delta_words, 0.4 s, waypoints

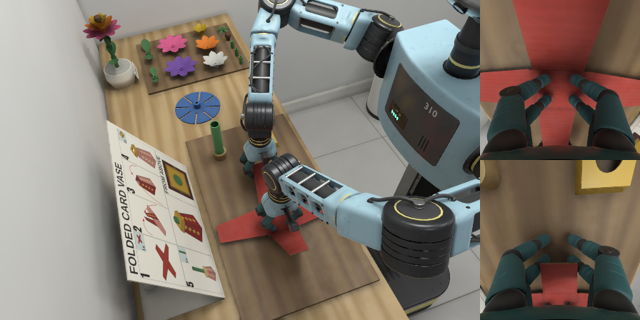R -1 845 633, -2 100 4, 96 0 27, 24, tips 19 -21 131, 19 19 130, -19 20 130, -19 -25 132. L 41 846 469, -2 100 7, -95 0 -31, 27, tips 19 22 131, 19 -22 131, -19 -22 131, -19 22 131. Base. Camera 882, -6 78 62, 100 7 0

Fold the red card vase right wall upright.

R right 4 up 45 near 15 ccw 1 open 5t500499501i500504501m500502501r500502499 L down 2 tipaway 0 open 2t499501500i500499501m500500499r500500499 B500500500
